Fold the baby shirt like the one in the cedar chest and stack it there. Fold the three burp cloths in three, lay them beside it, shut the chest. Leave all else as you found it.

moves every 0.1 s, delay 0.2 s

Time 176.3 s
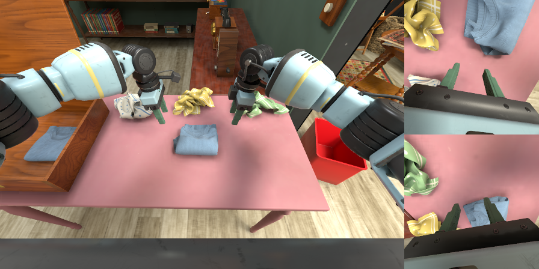C553 R527616357485599494501494400053e583563299 L463616357514599495500495400052e410552297 E500552

R479510505497500503500 L523510504497500497500
R480510504498500503500 L522511504497500497500
R482511504498500503500 L520512504498500497500
R483513504498500503500 L518513504499500497500
R484513503498500503500 L517513503499500497500
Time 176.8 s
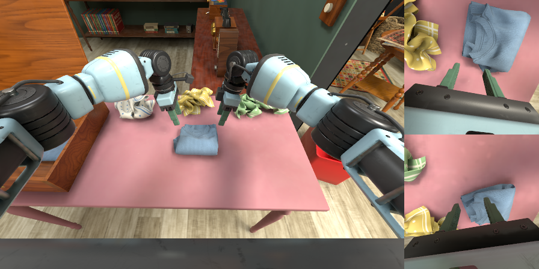C553 R516621360479597488502488401053e569564301 L475621359520597489499489401052e424557300 E500552

R486513502499500502500 L515513502498500498500
R492511502500500501500 L509511501499500499500
R498510501 L503510500
R500509501 L500510501
R500510500 L500510500
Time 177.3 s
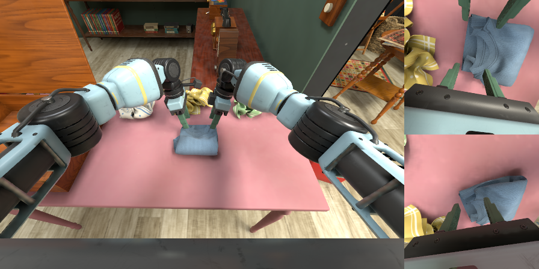C553 R509628361476596486502486401053e557566300 L482628361524596486499486401052e435562300 E500552

R500511500 L500511500
R501511500 L499511500
R500510500 L500510500
R500509500 L500508501
L501505500
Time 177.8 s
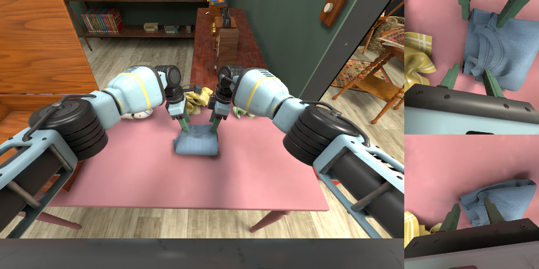C553 R509633361476596486502486401053e555568300 L482633361524596487499486401052e437564300 E500552

L500502500
R500500501
hold
hold
R500500500
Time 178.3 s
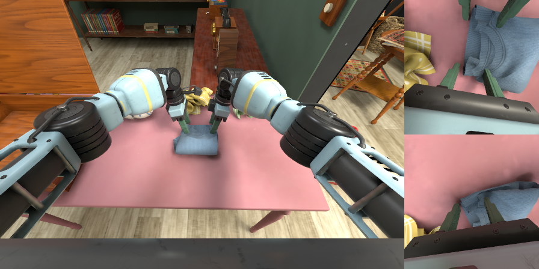C553 R509635361476596486502486401053e554568300 L482635361524596487499487401052e439565299 E500552

hold
R500501500 L500501500
R500502500 L500502500
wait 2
L500501500
hold
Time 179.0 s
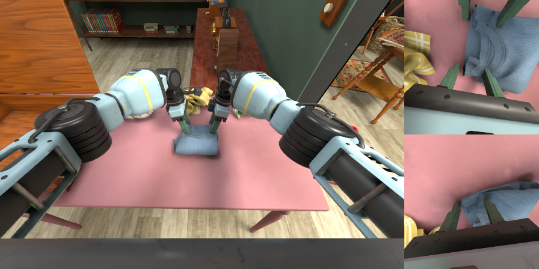C553 R509635361476596486502486401053e553569300 L482635361524596487499487401052e439566299 E500552

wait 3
R500501500 L500501500
R500502500 L500502500
hold
hold
L500501501
hold
hold
